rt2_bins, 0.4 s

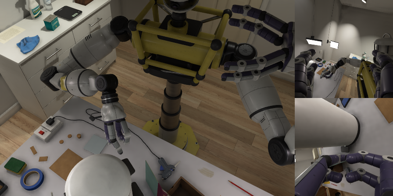R 644 -80 199, 60 45 -66, -42 -52 -74, 0, tips 0 0 234, 29 18 174, -29 18 173, -29 -18 173. L 426 278 789, 11 -99 -7, -96 -13 25, 202, tips 29 117 235, 29 -117 234, -29 -117 234, -29 117 234. Camera 1125 263 1257, -60 -25 -76, -38 93 0

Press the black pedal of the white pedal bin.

0 133 141 78 131 133 125 255 128 128 128 128 128 128 128 128 128 128 128 128 128 128 128 128 128 128 0 128 128 128 128 128 128 128 128 128 128 128 128
